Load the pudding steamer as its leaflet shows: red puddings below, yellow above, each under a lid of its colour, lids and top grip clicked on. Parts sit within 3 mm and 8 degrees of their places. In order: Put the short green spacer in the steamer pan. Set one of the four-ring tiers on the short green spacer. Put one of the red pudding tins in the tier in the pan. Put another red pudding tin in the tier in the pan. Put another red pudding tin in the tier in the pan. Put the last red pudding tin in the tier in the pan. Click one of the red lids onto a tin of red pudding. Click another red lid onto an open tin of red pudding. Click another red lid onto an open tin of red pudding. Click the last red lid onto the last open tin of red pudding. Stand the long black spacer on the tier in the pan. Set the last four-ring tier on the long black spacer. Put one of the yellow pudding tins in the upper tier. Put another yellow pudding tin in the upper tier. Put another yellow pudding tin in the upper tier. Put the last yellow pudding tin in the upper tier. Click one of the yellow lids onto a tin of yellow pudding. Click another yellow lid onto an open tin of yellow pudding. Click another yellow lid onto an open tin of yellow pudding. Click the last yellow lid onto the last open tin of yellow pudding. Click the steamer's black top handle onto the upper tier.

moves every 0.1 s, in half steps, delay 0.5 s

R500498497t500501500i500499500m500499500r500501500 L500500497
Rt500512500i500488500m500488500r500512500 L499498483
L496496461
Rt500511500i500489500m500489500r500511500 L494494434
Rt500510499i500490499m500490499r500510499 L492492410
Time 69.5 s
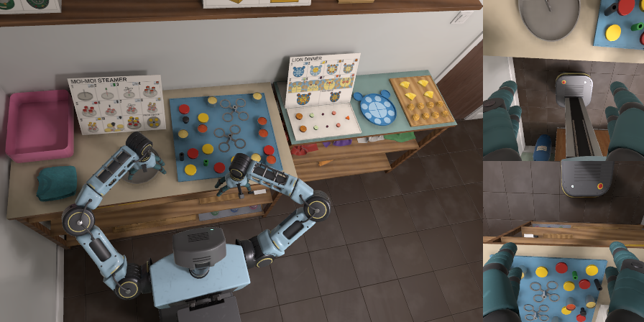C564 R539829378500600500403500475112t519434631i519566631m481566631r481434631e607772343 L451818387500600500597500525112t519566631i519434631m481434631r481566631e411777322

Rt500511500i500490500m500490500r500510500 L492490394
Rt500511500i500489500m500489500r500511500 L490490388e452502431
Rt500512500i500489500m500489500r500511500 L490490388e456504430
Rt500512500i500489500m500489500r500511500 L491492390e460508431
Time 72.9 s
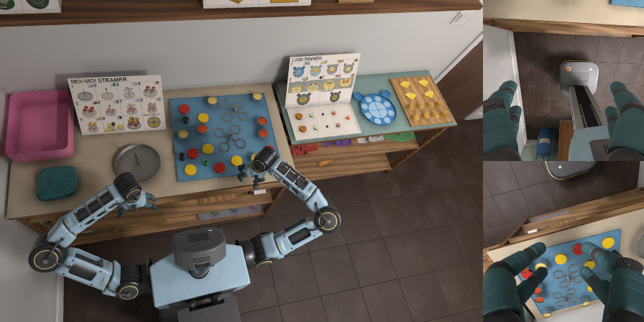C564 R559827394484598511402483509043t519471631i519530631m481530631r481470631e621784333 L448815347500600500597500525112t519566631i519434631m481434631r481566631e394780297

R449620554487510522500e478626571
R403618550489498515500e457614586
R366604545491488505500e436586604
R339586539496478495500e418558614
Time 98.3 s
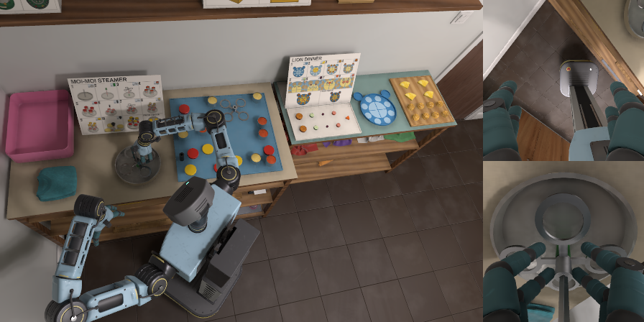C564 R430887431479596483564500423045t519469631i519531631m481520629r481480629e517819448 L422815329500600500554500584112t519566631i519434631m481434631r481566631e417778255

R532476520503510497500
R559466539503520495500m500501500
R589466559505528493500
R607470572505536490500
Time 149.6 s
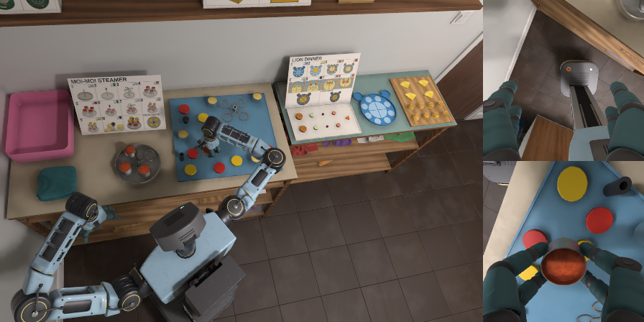C564 R505869440501600499426501567036t519474630i519527631m481524630r481476630e574814408 L416815329500600500574500567112t519566631i519434631m481434631r481566631e392779259

R369416493501472504500e376462508
R376402492503474503500e377456497
R377398494503474503500e372454485
R380408494501474502500
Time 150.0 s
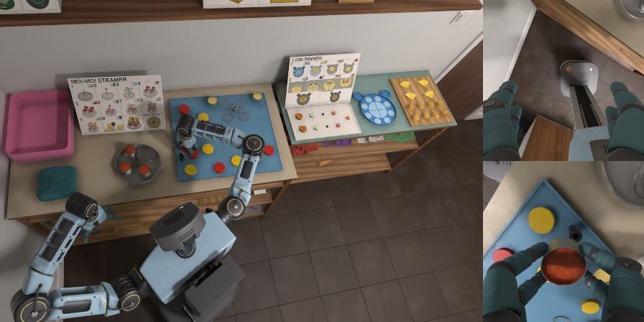C564 R479868440502600499414502552036t519474630i519527631m481524630r481476630e551809417 L416815329500600500574500567112t519566631i519434631m481434631r481566631e392779259

R391450492501476502500
R408488494501480502500
R444510495
R475510498
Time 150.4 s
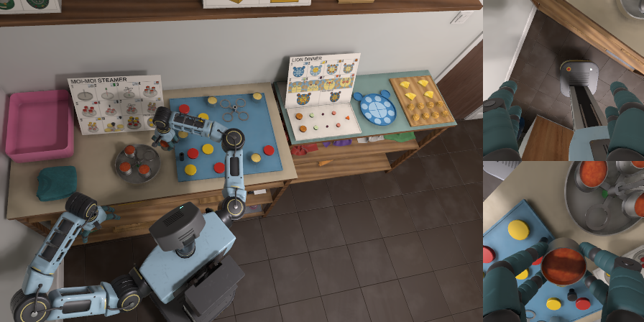C564 R456853439501600500407501537036t519474630i519527631m481524630r481476630e530802417 L416815329500600500574500567112t519566631i519434631m481434631r481566631e392779259

hold
hold
hold
hold
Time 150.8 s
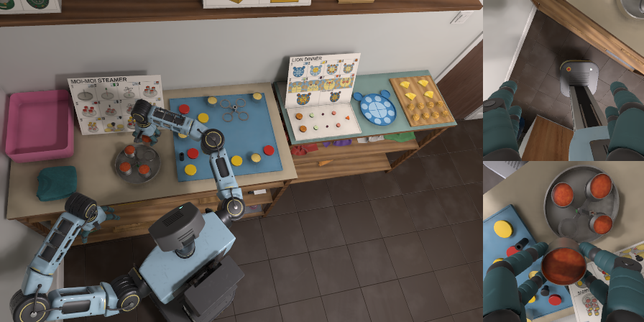C564 R440847438501600499403501525036t519474630i519527631m481524630r481476630e511801413 L416815329500600500574500567112t519566631i519434631m481434631r481566631e392779259

hold
hold
R503500500
hold
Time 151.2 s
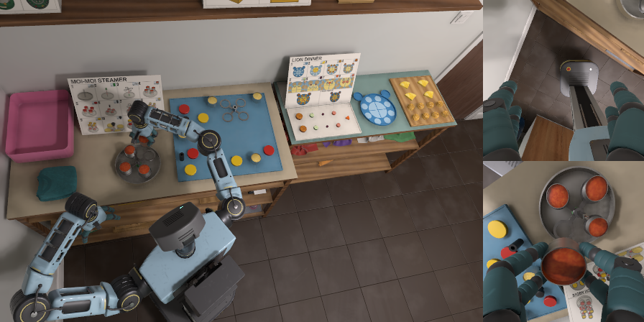C564 R439848438500600500403500525036t519474630i519527631m481524630r481476630e511801412 L416815329500600500574500567112t519566631i519434631m481434631r481566631e392779259

hold
hold
R503518500
R504538502t499514496i501477492m501480493r501519494
R504568502
